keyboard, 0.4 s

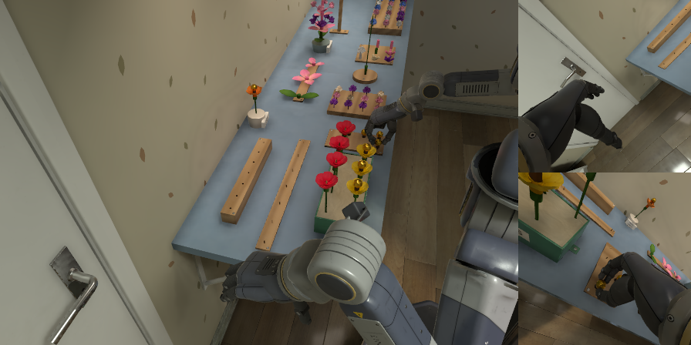R 332 825 1000, 0 100 0, -95 0 32, 18, tips 15 30 124, 24 64 125, 6 62 126, -10 40 63, -22 39 58. L -17 569 315, 0 100 0, 84 0 -54, 96, tips 15 12 123, 21 -106 124, 4 -106 125, -13 -107 122, -28 -104 102. Base. Camera 872, -4 69 73, 100 6 0

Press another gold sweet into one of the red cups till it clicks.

R> a20 r70 s14 x3
